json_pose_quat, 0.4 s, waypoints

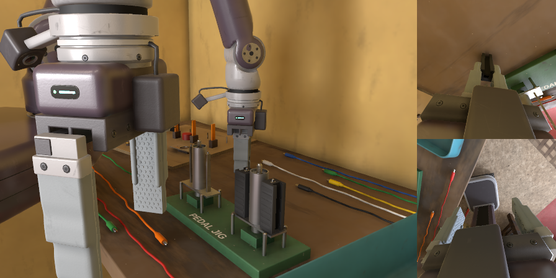R 331 -113 170, 0 0 -100, 0 -100 0, 94. L 330 366 61, 0 0 -100, 7 -100 0, 23. Base. Camera 470 -338 304, -28 93 -25, 96 29 -1
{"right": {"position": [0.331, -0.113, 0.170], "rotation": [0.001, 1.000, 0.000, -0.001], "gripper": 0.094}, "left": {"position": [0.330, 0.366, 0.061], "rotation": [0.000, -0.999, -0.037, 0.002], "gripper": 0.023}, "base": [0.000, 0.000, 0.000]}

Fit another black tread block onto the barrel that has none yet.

{"right": {"rotation": [0.000, 1.000, 0.000, -0.001]}, "left": {"position": [0.329, 0.352, 0.134], "rotation": [0.001, -1.000, 0.006, 0.000], "gripper": 0.000}}
